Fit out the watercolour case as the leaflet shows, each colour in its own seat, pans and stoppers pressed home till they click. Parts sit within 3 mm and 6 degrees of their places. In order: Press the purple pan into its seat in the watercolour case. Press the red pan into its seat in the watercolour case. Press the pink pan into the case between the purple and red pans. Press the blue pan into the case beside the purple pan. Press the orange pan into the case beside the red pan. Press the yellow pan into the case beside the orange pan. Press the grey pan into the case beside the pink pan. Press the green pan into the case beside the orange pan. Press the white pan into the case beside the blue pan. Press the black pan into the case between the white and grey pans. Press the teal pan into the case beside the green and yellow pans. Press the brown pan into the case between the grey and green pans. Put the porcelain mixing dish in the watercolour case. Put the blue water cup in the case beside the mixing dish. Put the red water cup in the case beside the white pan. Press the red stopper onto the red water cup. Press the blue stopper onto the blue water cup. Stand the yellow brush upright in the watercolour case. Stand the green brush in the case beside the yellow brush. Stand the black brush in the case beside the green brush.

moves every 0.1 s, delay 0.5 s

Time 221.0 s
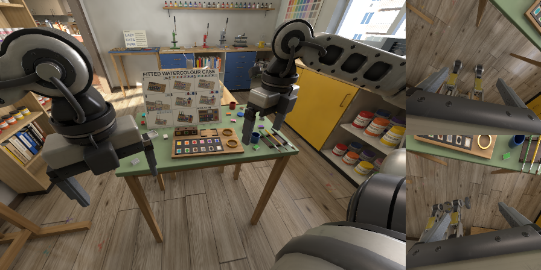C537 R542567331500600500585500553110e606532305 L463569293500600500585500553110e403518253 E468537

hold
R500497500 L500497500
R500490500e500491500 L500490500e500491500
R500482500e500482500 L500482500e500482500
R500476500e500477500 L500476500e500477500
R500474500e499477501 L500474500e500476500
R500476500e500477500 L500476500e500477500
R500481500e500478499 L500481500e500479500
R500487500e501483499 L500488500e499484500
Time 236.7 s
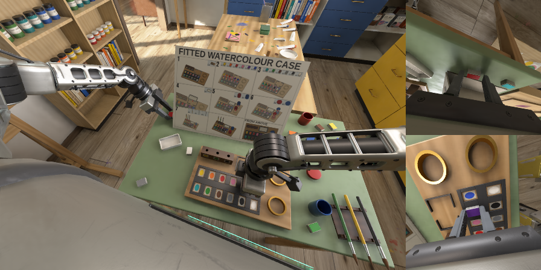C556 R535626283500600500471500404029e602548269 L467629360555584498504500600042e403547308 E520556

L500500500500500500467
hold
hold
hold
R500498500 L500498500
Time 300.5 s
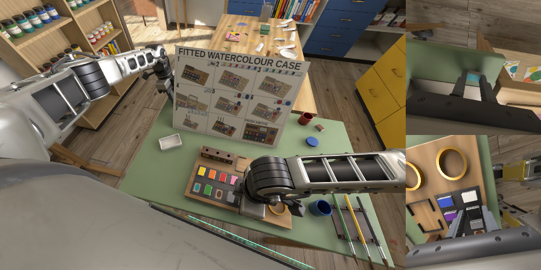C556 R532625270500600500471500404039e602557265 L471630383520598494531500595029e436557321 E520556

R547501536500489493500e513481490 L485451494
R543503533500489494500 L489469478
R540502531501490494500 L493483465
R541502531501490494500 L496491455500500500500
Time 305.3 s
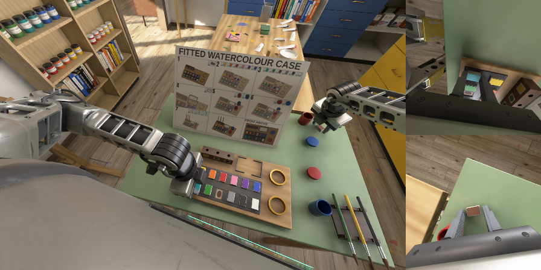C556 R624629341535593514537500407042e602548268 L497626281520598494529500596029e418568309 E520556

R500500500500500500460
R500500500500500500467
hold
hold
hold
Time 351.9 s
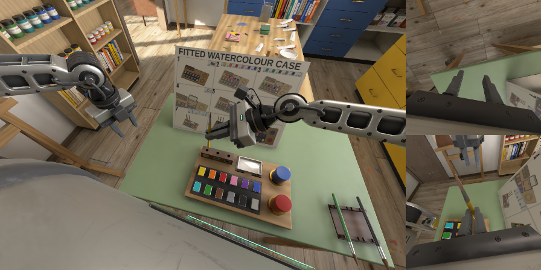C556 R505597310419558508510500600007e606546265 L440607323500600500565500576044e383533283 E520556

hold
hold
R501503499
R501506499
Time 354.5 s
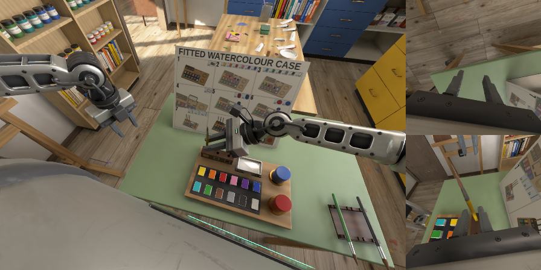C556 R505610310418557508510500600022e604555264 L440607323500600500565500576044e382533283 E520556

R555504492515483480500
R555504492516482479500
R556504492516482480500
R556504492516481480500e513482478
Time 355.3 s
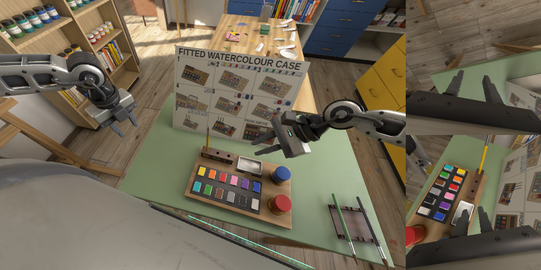C556 R545608304441580506476475594022e619542248 L440607323500600500565500576044e382533283 E520556

R539502464516482480500e508497445
R535501461516482480500e504499438
R533501460516483480500
R532500461516483480500
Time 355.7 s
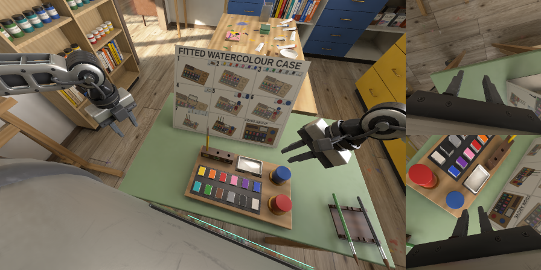C556 R568609298465592514443467575022e625535236 L440607323500600500565500576044e382533283 E520556

R531500461516483480500
R530502461515483481500
R525508464512486483500
R519514468510489487500
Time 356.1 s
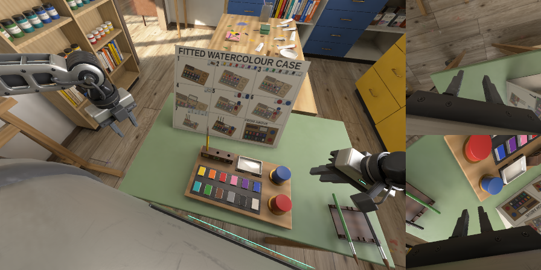C556 R585609282487594530417473549022e629533212 L440607323500600500565500576044e382533283 E520556

R511521474506493492500
R505525479503497496500e489505486 Le500500501
R500522487501499499500e493511493
R499516492e495511495
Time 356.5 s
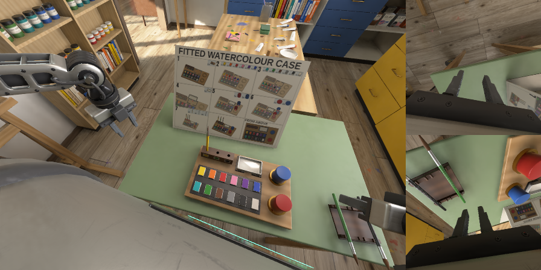C556 R598610265503587550403491522022e621533180 L440607323500600500565500576044e382533283 E520556

R499510496e498507498
R499505499e499504498
hold
hold
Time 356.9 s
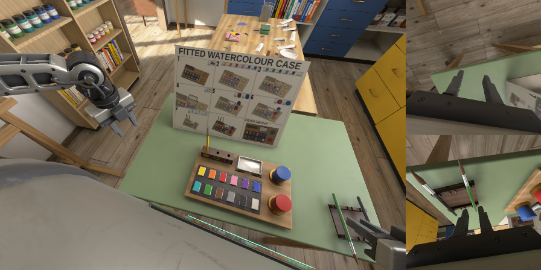C556 R601619255507582557401500513022e612532167 L440607323500600500565500576044e382533283 E520556

hold
hold
hold
R501497500495500500500
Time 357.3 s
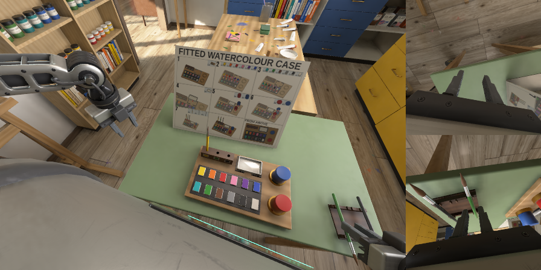C556 R601623254507582557401500512022e611536165 L440607323500600500565500576044e382533283 E520556

R501495501491500501500
R500495502489500501500
R500496502491500501500
R500501501494500501500
R500505501
R500506501e506499508
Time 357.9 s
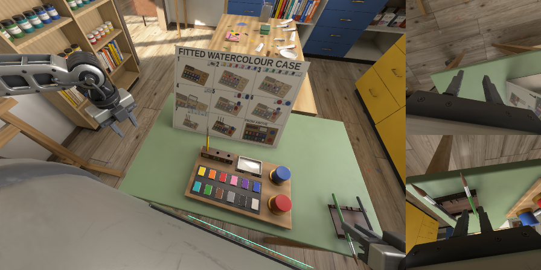C556 R601623254507583555401500513022e612535166 L440607323500600500565500576044e382533284 E520556

Re504497506
R500501500
hold
R500501500
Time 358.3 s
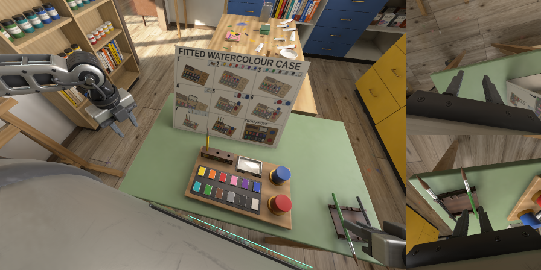C556 R601621254505590544401500513022e616533172 L440607323500600500565500576044e382533283 E520556

hold
hold
hold
R500508504
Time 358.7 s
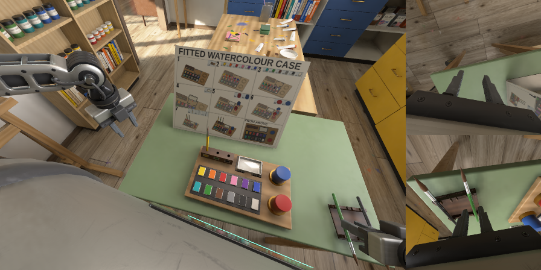C556 R601623254505590544401500513022e618532174 L440607323500600500565500576044e382533283 E520556

R500515508
R501515508e513503523
R501510505e508500517
R500506502
R500502501500501500486
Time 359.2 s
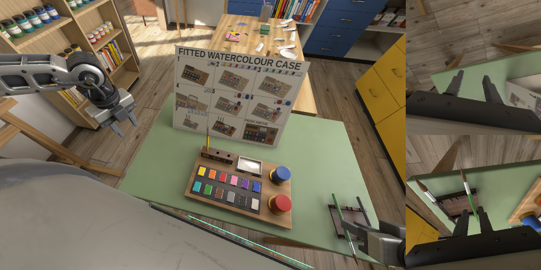C556 R601623254505590544401500513022e618532175 L440607323500600500565500576044e382533283 E520556

hold
R500500500500500500500
R500500500500500500497
hold
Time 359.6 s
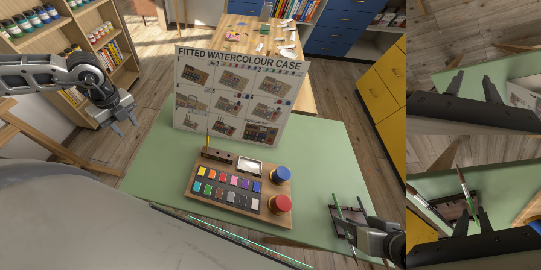C556 R601629257505590543401500513022e622533183 L440607323500600500565500576044e382533283 E520556

hold
hold
hold
R500498500
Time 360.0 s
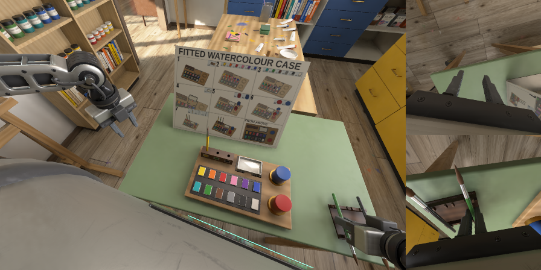C556 R601629257506590543401500513007e623534184 L440607323500600500565500576044e382533283 E520556

R499488501
R498477502
R492469508498503503500 L500500500
R484466515494507507500
R475472521489511513500
R469481525486514517500
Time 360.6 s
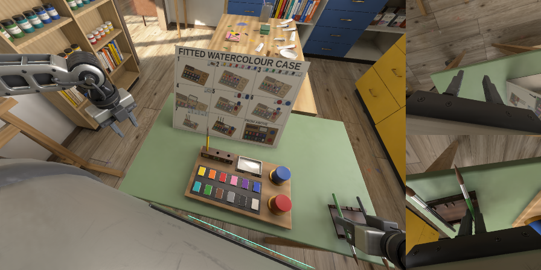C556 R601628257506590543401500513007e622534183 L440607323500600500565500576044e382533283 E520556

R466488528485517519500
R464491529484518520500
R463492529484518520500
R463492529484517520500
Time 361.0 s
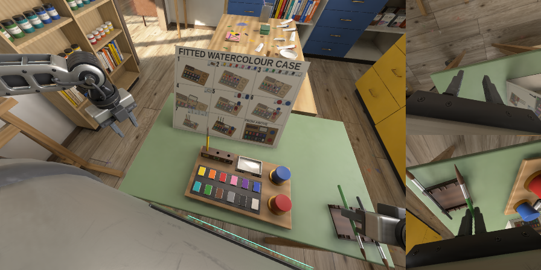C556 R596615262502593538402494521007e621532181 L440607323500600500565500576044e382533284 E520556

R463491529484517520500
R462490528484518520500
R459490526485518520500
R457490524485518520500
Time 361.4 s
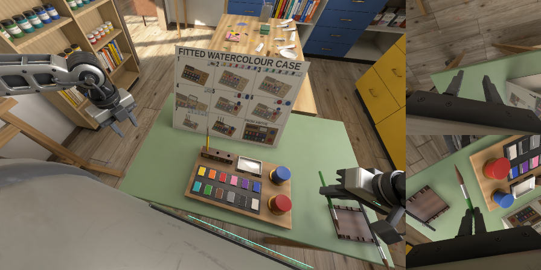C556 R582610274482597518415475547007e628535203 L440607323500600500565500576044e382533284 E520556

R456489521484518520500
R455488518484518520500e491510526
R454488517485517520500e491511522
R454489516485517520500e490514520
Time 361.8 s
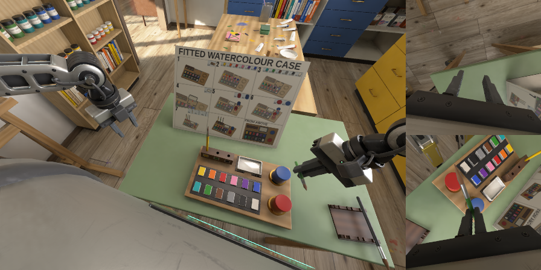C556 R566606286457590504440468573007e628537224 L440607323500600500565500576044e382533284 E520556

R455489516485518520500
R457489515486517519500
R460489514488514516500
R463492513490511512500
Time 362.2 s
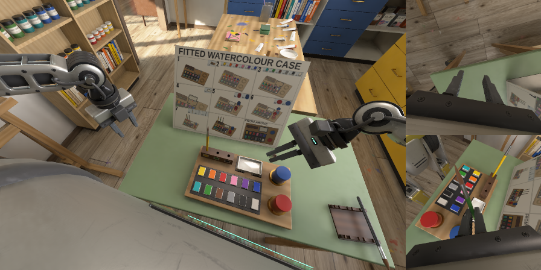C556 R546601295432574500471474592007e624541237 L440607323500600500565500576044e382533284 E520556

R466497513494507508500
R470502511498504504500
R481508507
R491511502
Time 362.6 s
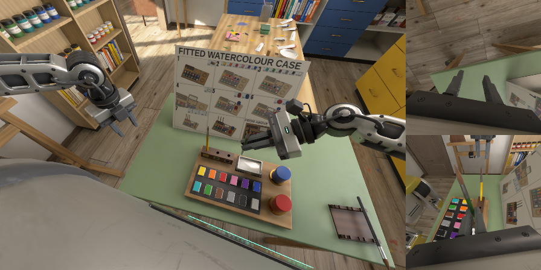C556 R527596302415552505501492600007e620548245 L440607323500600500565500576044e382533283 E520556

R498509501500500500500
hold
R500501500
hold
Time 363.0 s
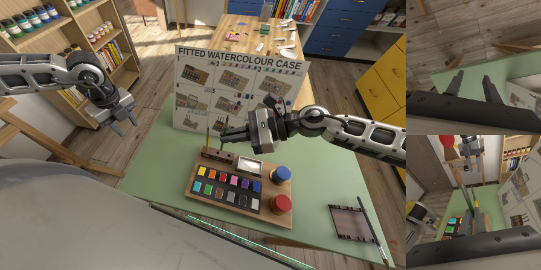C556 R514596307411544509510500599007e614553253 L440607323500600500565500576044e382533283 E520556

hold
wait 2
R500503499
R500506499
R500509499
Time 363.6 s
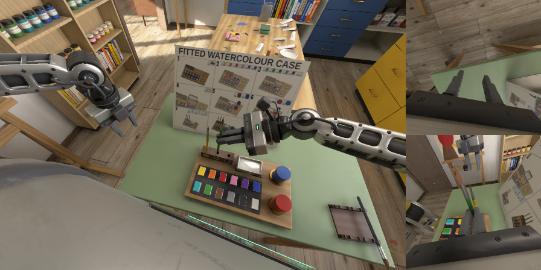C556 R513599308411544509510500599007e612555255 L440607323500600500565500576044e382533283 E520556

R500508500
R500505500
R500502500
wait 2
R500508500
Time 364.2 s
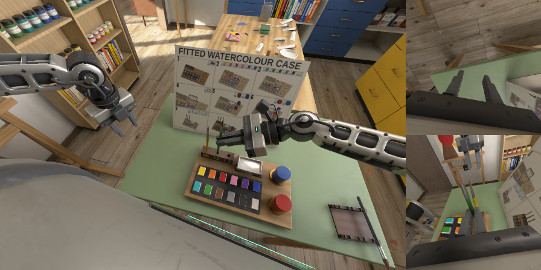C556 R513601308411544509510500599007e611556254 L440607323500600500565500576044e382533283 E520556

R500515500
R500516500
R500513500
R500508500
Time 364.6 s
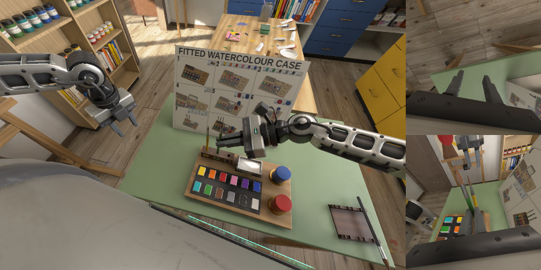C556 R513602308411544509510500599007e611557254 L440607323500600500565500576044e382533283 E520556

R500504500500500500503
hold
R500501500500500500513
hold
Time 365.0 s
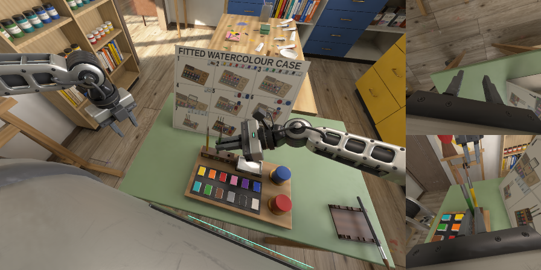C556 R513608308411544509510500599007e610560254 L440607323500600500565500576044e382533283 E520556

R502499500
R509493499
R517485498
R521472496
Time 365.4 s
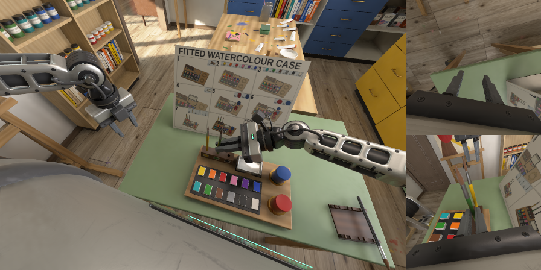C556 R513609308411544509510500599022e609562254 L440607323500600500565500576044e382533283 E520556

R523464492501499498500
R530476484506495493500
R538495476510490488500
R543507474513486484500
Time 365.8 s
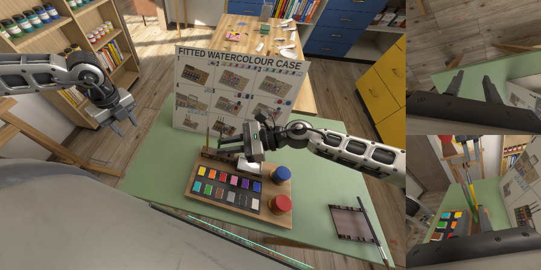C556 R515608307411544509510500599022e610561253 L440607323500600500565500576044e382533283 E520556

R543511474515485481500
R543514474516484479500
R543514475517484479500
R543514476517483479500
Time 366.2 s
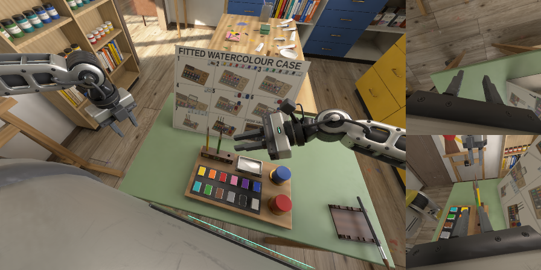C556 R527597302414550508505494600022e618551246 L440607323500600500565500576044e382533283 E520556

R543513476516484479500
R544513476516484479500
R544512477516484479500
R543511478516484479500
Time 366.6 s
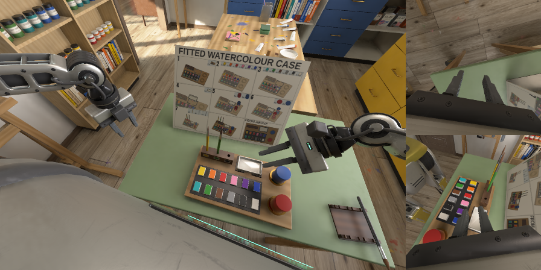C556 R545601291430571504479474594022e625543235 L440607323500600500565500576044e382533283 E520556

R543511478516484479500
R543511477516485480500
R543510478516485480500
R543509479516484479500
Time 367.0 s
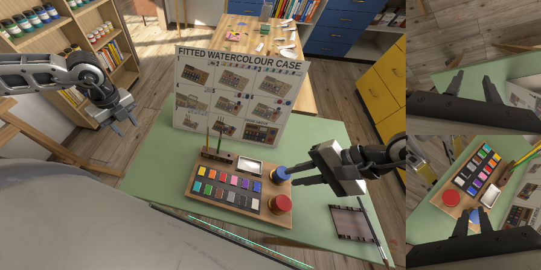C556 R564607280453588510449464578022e628538220 L440607323500600500565500576044e382533283 E520556

R543509479516484479500
R543508479517485480500
R542508479516485480500e478489456
R539507481514487482500
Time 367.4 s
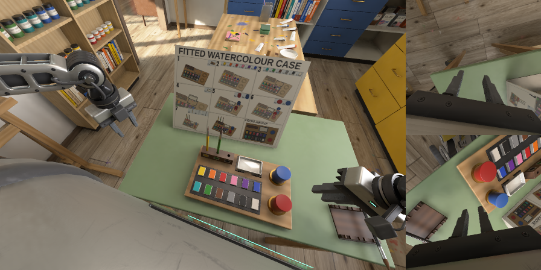C556 R582611271477594524422467554022e628535201 L440607323500600500565500576044e382533283 E520556

R534507483511490486500
R530509482507493491500
R527510484504496495500
R519511489
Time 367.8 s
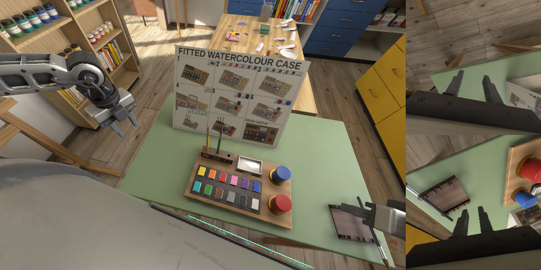C556 R600615262498590544405484528022e621531180 L440607323500600500565500576044e382533283 E520556

R510511494
R504508498
hold
R500501500
